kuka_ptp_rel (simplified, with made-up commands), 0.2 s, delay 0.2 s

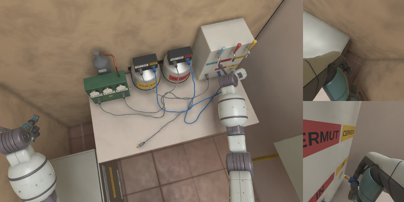R joints 42 39 8 52 -16 -67 86, 679 -909 62, 28 -22 -93, -22 -96 16, 1, tips 25 44 134, 27 74 136, 9 56 80. L joints 61 12 -12 80 17 -107 143, 896 230 304, 68 -44 -58, 28 -58 77, 16, tips 24 -32 133, 25 -84 135, 9 -54 93. Torso joints 560. Base. Camera 395 -121 1243, 32 -18 -93, -50 -86 0

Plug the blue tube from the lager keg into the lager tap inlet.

R: PTP_REL {A1 0.74, A2 0.00, A3 -0.08, A4 -1.31, A5 0.01, A6 1.14, A7 0.01}
R: GRIP(0.0)
L: PTP_REL {A1 -0.04, A2 0.00, A3 0.00, A4 0.23, A5 -0.01, A6 -0.12, A7 0.06}
